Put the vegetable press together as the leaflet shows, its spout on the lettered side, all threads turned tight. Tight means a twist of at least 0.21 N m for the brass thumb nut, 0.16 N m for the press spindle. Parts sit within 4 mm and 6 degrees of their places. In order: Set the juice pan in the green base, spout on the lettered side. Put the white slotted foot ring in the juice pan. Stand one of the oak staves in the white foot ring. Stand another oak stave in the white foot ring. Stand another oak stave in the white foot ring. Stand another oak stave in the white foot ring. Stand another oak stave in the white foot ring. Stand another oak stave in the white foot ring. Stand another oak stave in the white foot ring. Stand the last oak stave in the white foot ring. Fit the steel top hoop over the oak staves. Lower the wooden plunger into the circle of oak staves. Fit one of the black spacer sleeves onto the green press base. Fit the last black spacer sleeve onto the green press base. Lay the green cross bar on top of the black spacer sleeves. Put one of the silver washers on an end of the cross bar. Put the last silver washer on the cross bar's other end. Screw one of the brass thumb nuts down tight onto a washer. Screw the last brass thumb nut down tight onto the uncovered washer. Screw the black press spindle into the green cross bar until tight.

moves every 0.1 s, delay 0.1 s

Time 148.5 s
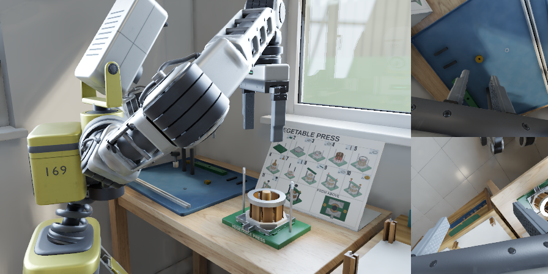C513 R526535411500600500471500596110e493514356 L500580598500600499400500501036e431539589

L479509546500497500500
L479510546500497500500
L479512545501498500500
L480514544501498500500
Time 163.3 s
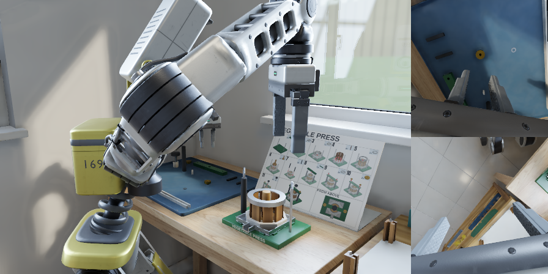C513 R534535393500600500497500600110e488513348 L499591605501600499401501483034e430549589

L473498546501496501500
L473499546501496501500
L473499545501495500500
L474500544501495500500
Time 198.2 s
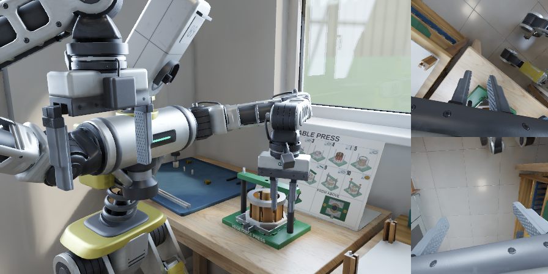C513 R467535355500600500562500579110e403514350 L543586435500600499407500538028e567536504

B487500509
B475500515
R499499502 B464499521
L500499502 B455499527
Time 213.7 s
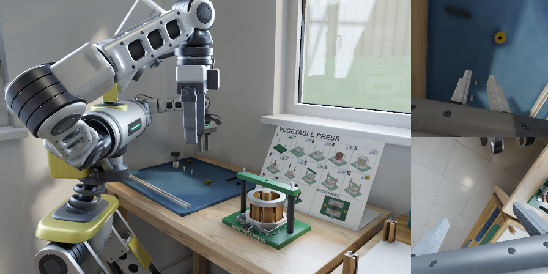C513 R494535411500600500511500599110e443514373 L496601624501600500426500432028e424550621

L486512544500482500500e493506498
L486512545501482500500
L486513545501481500500
L486513545500481500500
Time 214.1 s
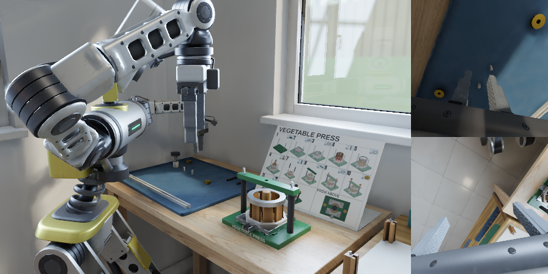C513 R494535411500600500511500599110e443514373 L489607644501600500448500415028e420551621

L486513545500482500500
L486514544501482500500e511503502
L487515543501482500500e515504502
L488516540501484500500e521502504
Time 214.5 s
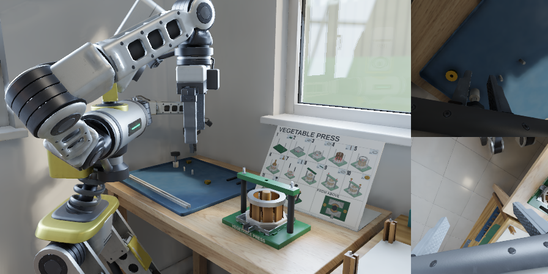C513 R494535411500600500511500599110e443514373 L482613664501600499475500403028e424551621

L490516534501486500500
L494515524501490500500
L497516513501495500500
L499513505
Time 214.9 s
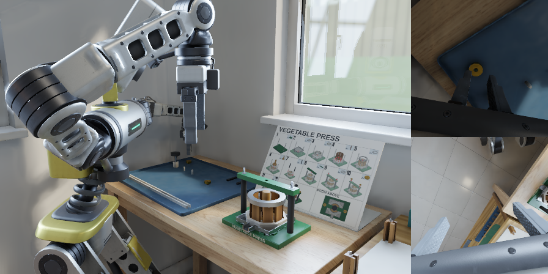C513 R494535411500600500511500599110e443514373 L477620678500600500496500400028e433551623

L501506501
L501501500
L500500500
hold
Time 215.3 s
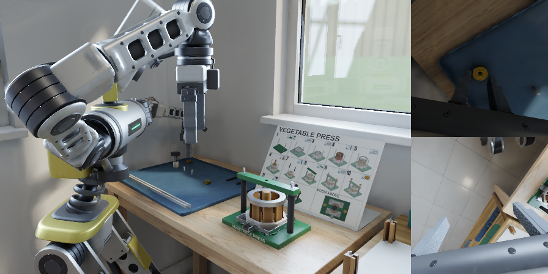C513 R494535411500600500511500599110e443514373 L477623680500600501497501400028e435551623

L500500500500500500510
hold
hold
hold
L499503500500497500500
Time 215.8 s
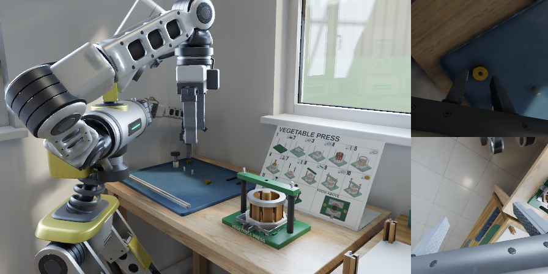C513 R494535411500600500511500599110e443514373 L477623680500600501497501400038e435551623

L497508499500491500500
L497512499500490500500
L498515499
L500514500500498500500
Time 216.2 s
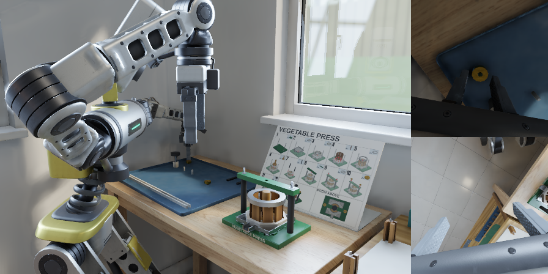C513 R494535411500600500511500599110e443514373 L476627679500600501507500400038e435552623

L501511500
L501506500
L500503500
hold
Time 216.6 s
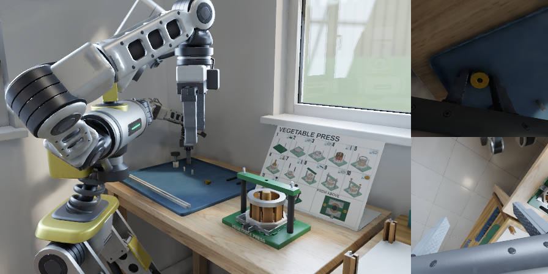C513 R494535411500600500511500599110e443514373 L476631679500600500509500400038e438552623

hold
hold
L500500500500500500462
hold
hold
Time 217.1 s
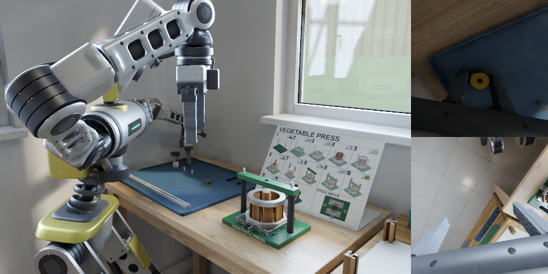C513 R494535411500600500511500599110e443514373 L476632679500600501509500400029e438552623

hold
L501495498
L502486496
L504482489500497500500
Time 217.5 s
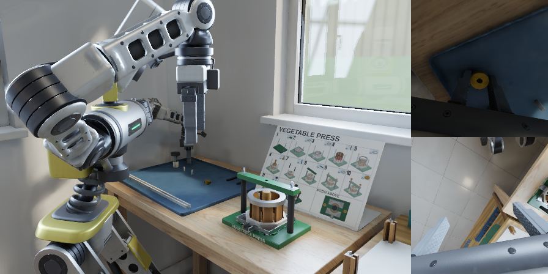C513 R494535411500600500511500599110e443514373 L476630679500600501509500400029e437552623

L508483478499493500500e478501498
L513484468499491500500
L517484460500489500500
L518485455500487500500
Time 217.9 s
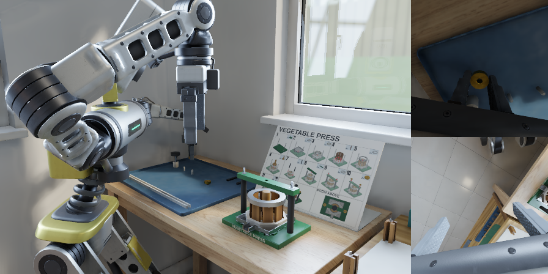C513 R494535411500600500511500599110e443514373 L481622668500600500519500402029e428552622

L520485453499486500500
L520486453499486500500e495499499
L520487452499486500500e500501500
L520487452499486500500e505500501
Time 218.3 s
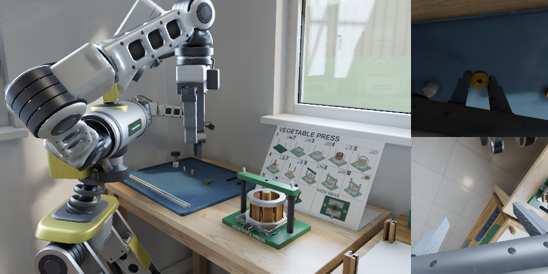C513 R494535411500600500511500599110e443514373 L490616647500600501540501408029e423550621

L521486452499486500500e509499502
L520487452499486500500e513499502
L520487452500486500500e516501502
L520487452500486500500
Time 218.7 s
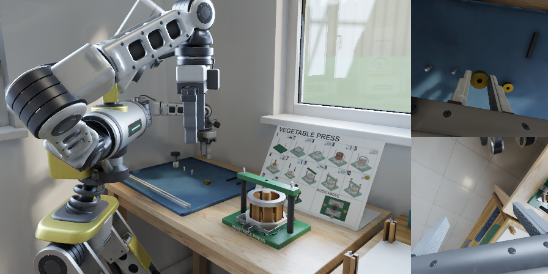C513 R494535411500600500511500599110e443514373 L499610626500600501558501419029e426550622

L520488452499486500500
L520488452499486500500
L520488452500486500500
L520488452500486500500
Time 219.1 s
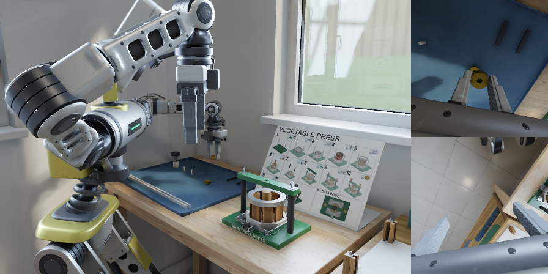C513 R494535411500600500511500599110e443514373 L509604605500600501574501433029e437548623

L520488453499486500500
L520488453499486500500
L520488452500486500500
L520488452500486500500
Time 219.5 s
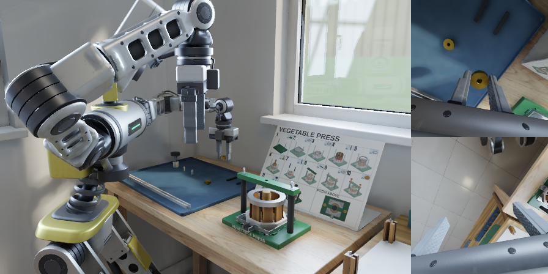C513 R494535411500600500511500599110e443514373 L518599584500600501587501450029e454546622

L520488452499486500500
L520489452499486500500e542488479
L521489452500486500500e542486475
L521487453500486499500e540489472
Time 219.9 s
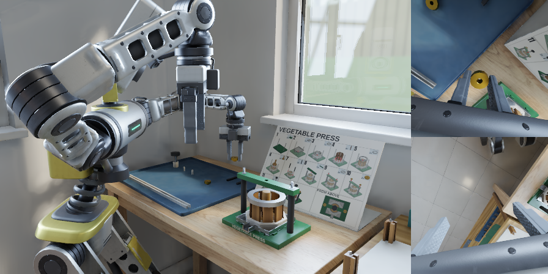C513 R494536411500600500511500599110e443514373 L528594563500600501595501470029e474542614

L520488452500486500500
L520490452499486500500
L520490452499486499500
L520489452500486499500
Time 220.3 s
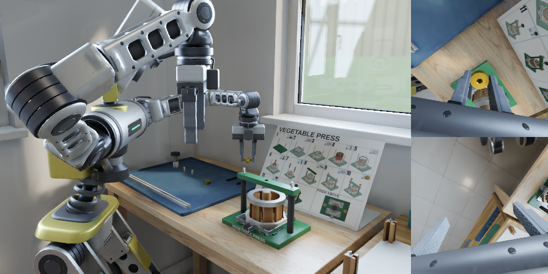C513 R494535411500600500511500599110e443514373 L537589541499600501600501491029e492537600

L520489452500486500500
L520490452500486500500
L520490452500487499500
L520490452500487499500
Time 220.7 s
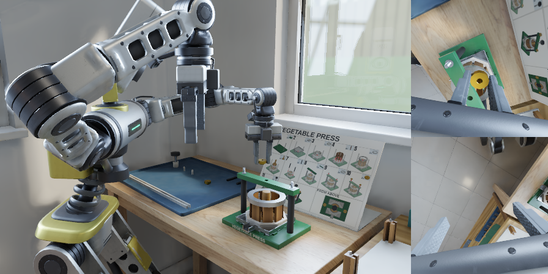C513 R494535411500600500511500599110e443514373 L547584520499600501599501513029e505534581

L521490452499486499500
L521492453499486499500
L520493454500487499500
L518494457500488499500
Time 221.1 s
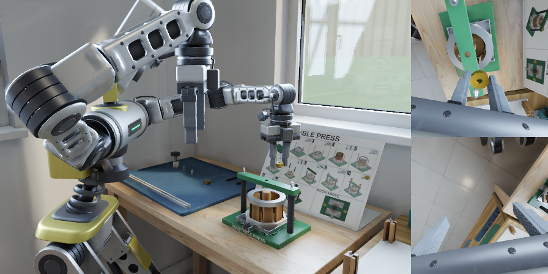C513 R494535411500600500511500599110e443514373 L556580499499600500594501533029e512532558

L516497464500489499500
L512503475500492499500
L507510487
L504512496500499500500
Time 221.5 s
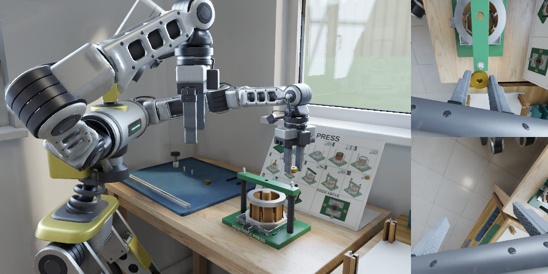C513 R494535411500600500511500599110e443514373 L562580485499600501589500546029e511532536

hold
L501501500
hold
hold
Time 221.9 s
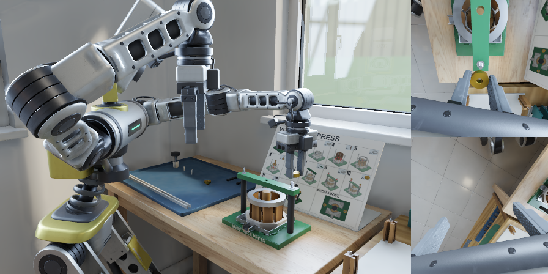C513 R494535411500600500511500599110e443514373 L563583484499600501588500547029e511534534

L498505504
L496511507
L498511506
L499509502
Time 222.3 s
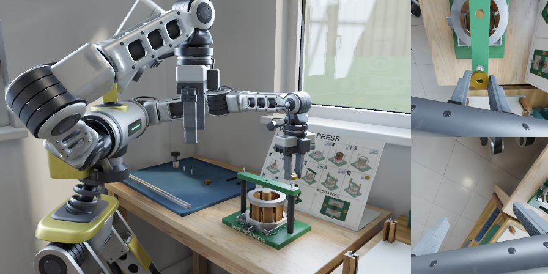C513 R494535411500600500511500599110e443514373 L562586486499600501588500547029e512535537

L499508500
L500508500
L500507500
L500507500
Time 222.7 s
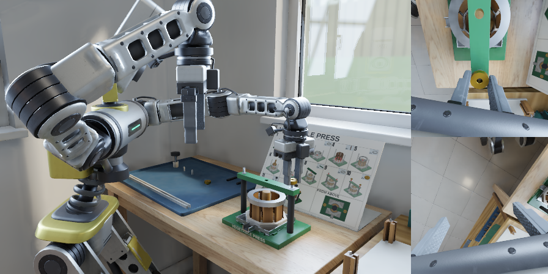C513 R494535411500600500511500599110e443514373 L562589486499600501588500547029e513537538

hold
L500501500
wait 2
L500501500499523500500
L500501500499546500500
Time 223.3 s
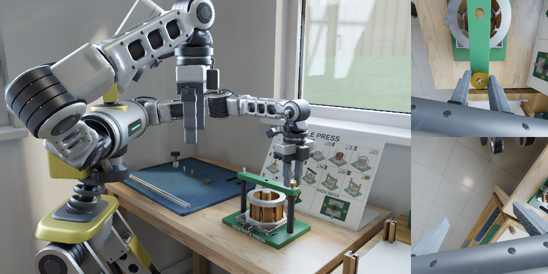C513 R494535411500600500511500599110e443514373 L562591486499600501588500547029e513538538

L500501500500554500500
L500501500500554500500
L501501500500554500500
L501501500500555500500
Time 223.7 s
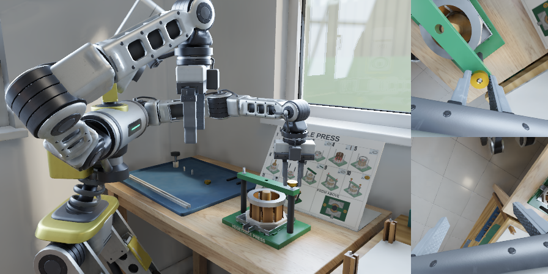C513 R494535411500600500511500599110e443514373 L562591486500600500596500473029e513538539

L501501500500555500500
L501501500500554500500
L501501500500554500500
L501501500500555500500
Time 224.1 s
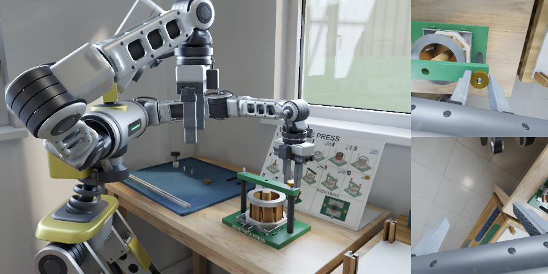C513 R494535411500600500511500599110e443514373 L562591486500600501544500410029e513539539

L501501499500555500500
L501501499500554500500
L501501499499554500500
L501501499499555500500
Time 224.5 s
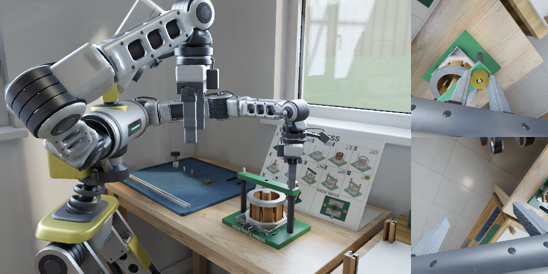C513 R494535411500600500511500599110e443514373 L562591486500600500463500407029e513539539

L501501499499555499500
L501501499499554500500
L501501499500554500500
L501501499500555500500
